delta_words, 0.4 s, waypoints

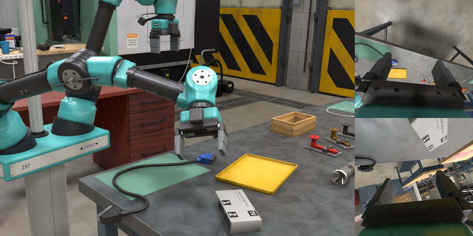R 59 344 901, -3 70 -71, 94 -21 -25, 94. L -43 163 1459, 0 100 0, 64 0 76, 94. Camera 487, 0 28 96, 100 -1 0

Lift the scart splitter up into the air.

R right 67 down 47 near 4 tipnear 9 ccw 27 tipleft 10 L right 0
